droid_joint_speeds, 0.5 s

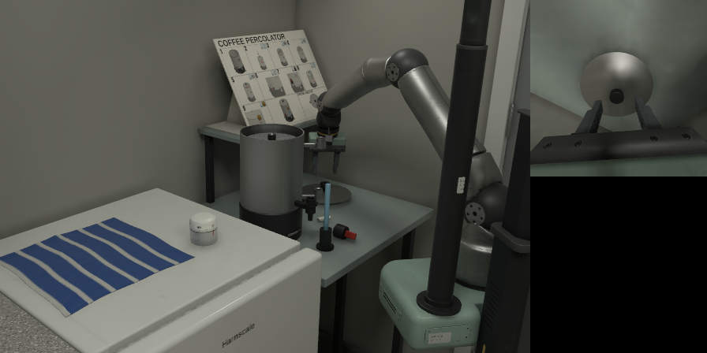R joints -26 41 -7 80 0 51 28, 641 214 99, 17 -2 -99, 13 99 0, 53. Torso joints 395. Base. Camera -1017 660 686, 93 -14 -34, -15 -99 1

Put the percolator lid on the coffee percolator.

[0.04, 0.08, 0.01, -0.04, 0.01, -0.04, -0.03, 0.52, 0.000, 0.000, 0.000, 0.000]
